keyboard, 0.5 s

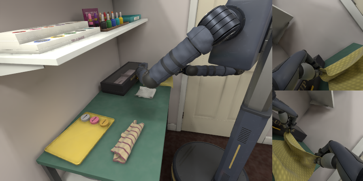R 257 474 1082, -24 78 58, -30 -63 72, 0, tips 14 46 125, 23 52 126, 3 50 126, -12 47 122, -28 49 109. L 57 474 1130, 11 78 62, -13 62 -77, 0, tips 14 -38 126, 20 -50 125, 4 -49 125, -13 -47 122, -28 -49 110. Base. Camera 1021, -3 50 87, 100 6 0

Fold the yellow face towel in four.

R> a9 f26 s29 k2 l1 L> a12 f26 s32 k2
